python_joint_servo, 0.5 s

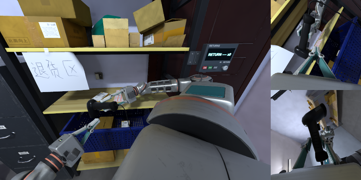R joints 84 103 -95 119 -17 62 -8, 422 -350 148, 37 93 -7, -35 7 -93, 39. L joints 51 6 -73 101 -138 18 -70, 439 -284 76, 14 -99 0, -34 -5 -94, 0. Torso joints 287. Camera 93 -80 434, 43 -78 -45, -88 -48 0
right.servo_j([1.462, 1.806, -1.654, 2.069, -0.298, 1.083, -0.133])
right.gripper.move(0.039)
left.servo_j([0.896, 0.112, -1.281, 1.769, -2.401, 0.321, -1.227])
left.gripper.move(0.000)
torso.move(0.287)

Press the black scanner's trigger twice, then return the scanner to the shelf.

right.servo_j([1.462, 1.806, -1.655, 2.069, -0.296, 1.083, -0.136])
right.gripper.move(0.030)
left.servo_j([0.912, 0.059, -1.282, 1.712, -2.399, 0.320, -1.230])
